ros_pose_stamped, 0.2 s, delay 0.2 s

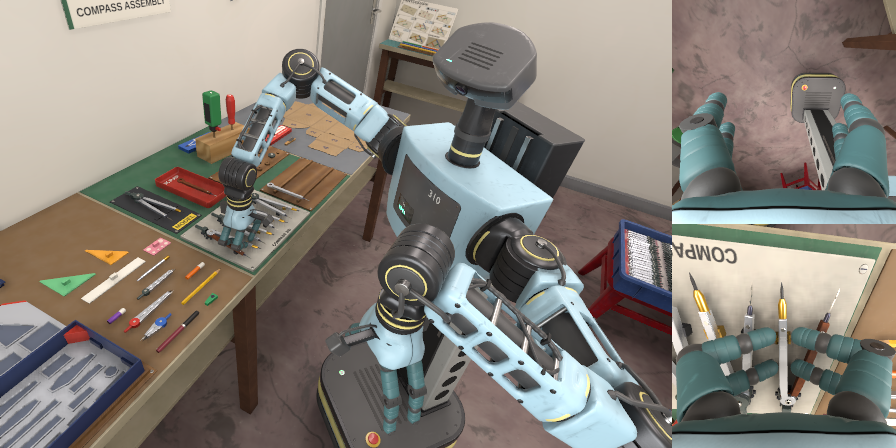R 440 -272 1, -1 0 -100, 69 72 0, 12, tips 19 -14 108, 19 14 108, -19 14 108, -19 -14 108. L 369 290 224, 1 0 -100, 0 -100 0, 112, tips 19 66 131, 19 -66 131, -19 -66 131, -19 66 131. Base. Camera 597 520 731, -37 -69 -62, -91 39 11
right_pose: {position: {x: 0.4395, y: -0.2719, z: 0.0013}, orientation: {x: -0.374, y: -0.928, z: 0.002, w: 0.002}}
right_gripper: {position: 0.0123}
right_thumb: {thumb_x: 0.0186, thumb_y: -0.0143, thumb_z: 0.1079}
right_index: {index_x: 0.0186, index_y: 0.0142, index_z: 0.1078}
right_middle: {middle_x: -0.0186, middle_y: 0.0145, middle_z: 0.1079}
right_ring: {ring_x: -0.0186, ring_y: -0.0138, ring_z: 0.1076}
left_pose: {position: {x: 0.3691, y: 0.2899, z: 0.2241}, orientation: {x: 1.000, y: -0.001, z: 0.003, w: 0.000}}
left_gripper: {position: 0.1117}
left_thumb: {thumb_x: 0.0186, thumb_y: 0.0661, thumb_z: 0.1311}
left_index: {index_x: 0.0186, index_y: -0.0664, index_z: 0.1310}
left_middle: {middle_x: -0.0186, middle_y: -0.0661, middle_z: 0.1310}
left_ring: {ring_x: -0.0186, ring_y: 0.0661, ring_z: 0.1310}
base: {forward: 0.0000, left: 0.0000, turn_left: 0.000}

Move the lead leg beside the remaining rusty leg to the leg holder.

right_pose: {position: {x: 0.4395, y: -0.2723, z: -0.0020}, orientation: {x: -0.374, y: -0.927, z: 0.001, w: 0.002}}
right_gripper: {position: 0.0112}
right_thumb: {thumb_x: 0.0186, thumb_y: -0.0123, thumb_z: 0.1087}
right_index: {index_x: 0.0186, index_y: 0.0118, index_z: 0.1090}
right_middle: {middle_x: -0.0186, middle_y: 0.0120, middle_z: 0.1094}
right_ring: {ring_x: -0.0186, ring_y: -0.0120, ring_z: 0.1088}
left_pose: {position: {x: 0.3690, y: 0.2899, z: 0.2241}, orientation: {x: 1.000, y: -0.001, z: 0.003, w: 0.000}}
left_index: {index_x: 0.0186, index_y: -0.0661, index_z: 0.1310}
base: {forward: 0.0000, left: -0.0001, turn_left: 0.000}
